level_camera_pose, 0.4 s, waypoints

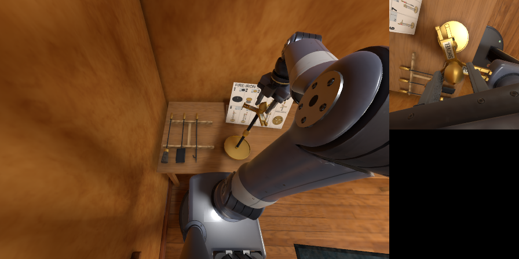R 285 402 373, -1 100 -2, 52 -1 -85, 45. Base. Head 0 57. Camera 835, 0 84 54, 100 0 0
R571600343499600498552499415045 B500500500 E500500

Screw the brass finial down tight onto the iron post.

R571600343499600498600501490045
